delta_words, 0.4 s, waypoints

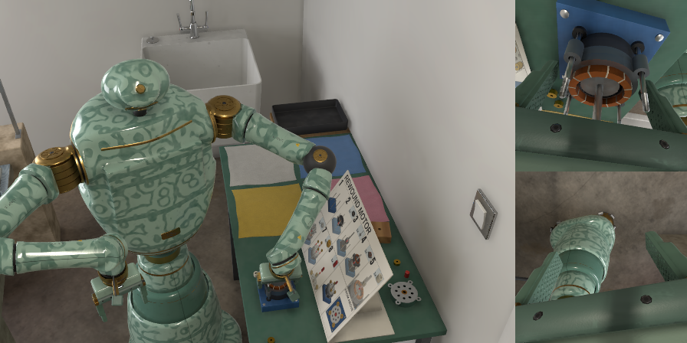R -368 1145 861, 1 100 1, -87 1 -50, 98. L 29 1271 1036, -7 93 37, -99 -1 -15, 95. Base. Camera 1335, -2 63 77, 100 2 0

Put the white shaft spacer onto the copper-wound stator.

R left 1 up 1 tipaway 0 L up 33 tipaway 0 B500500500
